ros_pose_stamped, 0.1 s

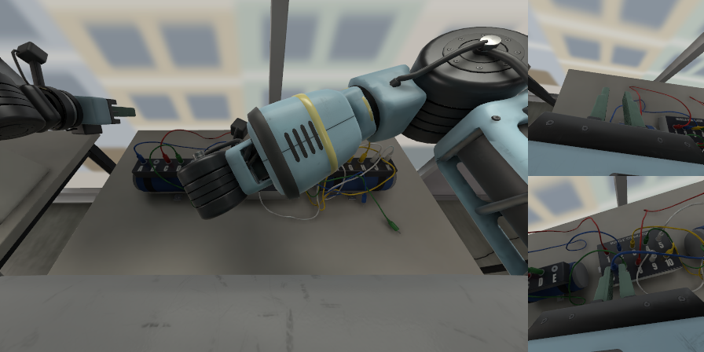R 458 55 960, 70 -5 -72, -6 -100 1, 12. L 566 345 1047, 81 -8 -58, -9 -100 0, 25. Base. Head 0 54. Camera 186 0 1303, 59 0 -81, 0 -100 0
right_pose: {position: {x: 0.4578, y: 0.0549, z: 0.9598}, orientation: {x: 0.926, y: -0.024, z: 0.376, w: 0.017}}
right_gripper: {position: 0.0115}
left_pose: {position: {x: 0.5664, y: 0.3450, z: 1.0466}, orientation: {x: 0.889, y: -0.041, z: 0.456, w: 0.022}}
left_gripper: {position: 0.0253}
base: {forward: 0.0000, left: 0.0000, turn_left: 0.000}
head: {pan: -0.001, tilt: 0.944}

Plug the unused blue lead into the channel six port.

right_pose: {position: {x: 0.4809, y: 0.0744, z: 0.9287}, orientation: {x: 0.902, y: -0.001, z: 0.432, w: 0.005}}
right_gripper: {position: 0.0004}
left_pose: {position: {x: 0.5664, y: 0.3452, z: 1.0462}, orientation: {x: 0.889, y: -0.041, z: 0.456, w: 0.022}}
base: {forward: 0.0000, left: 0.0001, turn_left: 0.000}
